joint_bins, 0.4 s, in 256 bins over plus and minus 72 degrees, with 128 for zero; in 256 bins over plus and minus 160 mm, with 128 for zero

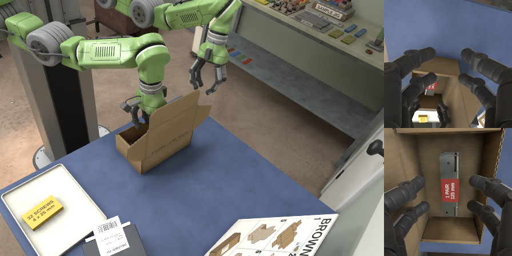R joints -23 1 71 40 51 -139 -104, 532 -15 95, 7 0 -100, -100 2 -7, 52, tips 19 -35 146, 18 34 146, -18 34 147, -18 -34 146. L joints 9 -11 86 44 76 -150 -110, 532 215 155, 12 -21 -97, 97 22 8, 30, tips 18 23 147, 18 -23 147, -18 -23 146, -18 23 147. Torso joints 719. Base. Camera 954 -403 700, -41 58 -71, 71 69 16

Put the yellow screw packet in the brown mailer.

143 114 138 136 134 121 118 120 128 128 128 128 128 128 128 128 128 128 128 128 128 128 128 128 128 128 128 61 128 128 128 128 128 128 128 128 128 128 128 128 128 128 128 128
